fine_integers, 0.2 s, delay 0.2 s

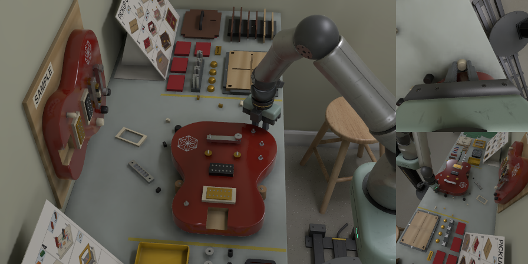R 397 -276 18, 0 0 -100, -87 50 0, 22. Base. Camera 458 931 1207, 8 -70 -70, -100 -10 -2
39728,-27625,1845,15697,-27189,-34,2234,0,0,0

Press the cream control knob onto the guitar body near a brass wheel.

39789,-27011,8132,15818,-27137,1,16,2,-1,0
